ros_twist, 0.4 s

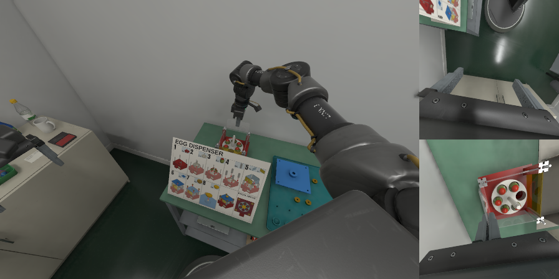R 657 -415 201, 0 0 -100, -74 67 0, 2. L 430 280 439, 0 0 -100, -71 71 0, 110. Base. Camera 124 -30 753, 63 -26 -73, -38 -93 0

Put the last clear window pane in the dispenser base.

right_twist: {linear: {x: 0.000, y: -0.001, z: -0.010}, angular: {x: 0.00, y: 0.00, z: 0.00}}
right_gripper: {position: 0.000}
left_twist: {linear: {x: 0.000, y: 0.000, z: 0.000}, angular: {x: 0.00, y: 0.00, z: 0.00}}
left_gripper: {position: 0.110}
cmd_vel: {linear: {x: 0.000, y: 0.000}, angular: {z: 0.000}}
